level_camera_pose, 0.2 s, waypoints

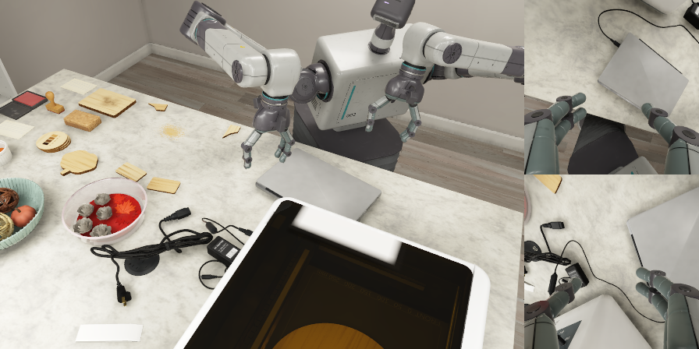R 7 654 754, -12 99 -10, 85 15 50, 76, tips 0 -51 146, 12 42 147, -12 42 147. L 331 650 858, -21 95 -23, -97 -17 18, 77, tips 0 51 146, 12 -44 147, -12 -44 147. Camera 1748, 0 68 73, 100 0 0
R502664439488599490585515550076t500500500i500500500m500500500 L583662465479595477403483518077t500500500i500500500m500500500

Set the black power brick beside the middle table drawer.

R499669434485598485580521556064t500509500i500496500m500496500 L577664463470592473408481534067t500491500i500503500m500503500
